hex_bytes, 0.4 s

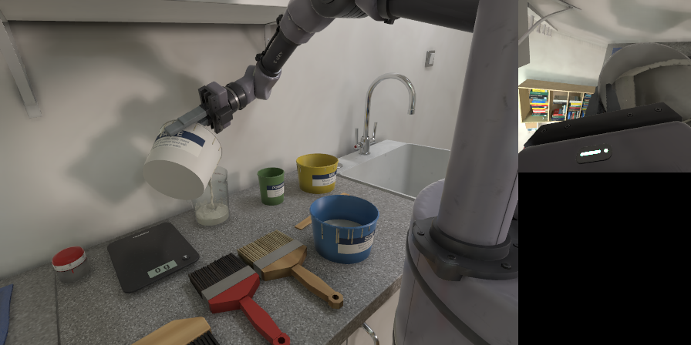R -201 131 597, -75 32 -58, -6 84 54, 10. Camera 424, -3 37 93, 100 7 0

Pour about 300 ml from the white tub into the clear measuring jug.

82480A7D185880E844FFF
